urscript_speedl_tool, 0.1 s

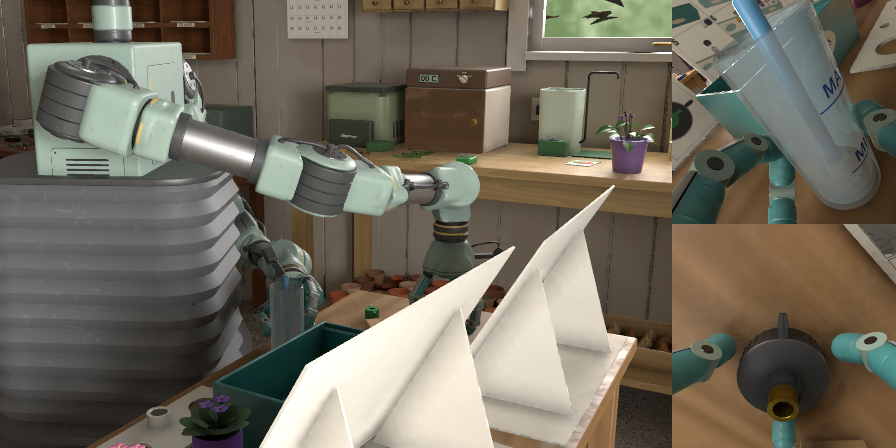R 195 495 1322, 0 100 0, -32 0 -95, 73, tips 0 -45 146, 39 22 146, -39 22 146. L -54 463 1210, 18 17 -97, -98 -1 -18, 31, tips 0 59 146, 6 -4 147, -4 -4 147. Base. Camera 515, 0 23 97, 100 0 0

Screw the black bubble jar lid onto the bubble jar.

speedl(in_tool([-0.001, -0.004, 0.001, 0.00, 0.00, 0.00]), a=5) # right
rq_move(126) # right
set_thumb([0.000, 0.028, 0.003]) # right
set_index([-0.020, -0.011, 0.000]) # right
set_middle([0.020, -0.006, 0.003]) # right
speedl(in_tool([0.000, 0.000, 0.000, 0.00, 0.00, 0.00]), a=5) # left
rq_move(181) # left
set_thumb([0.000, 0.000, 0.000]) # left
set_index([0.000, 0.000, 0.000]) # left
set_middle([0.000, 0.000, 0.000]) # left
set_base([0.000, 0.000, 0.00])
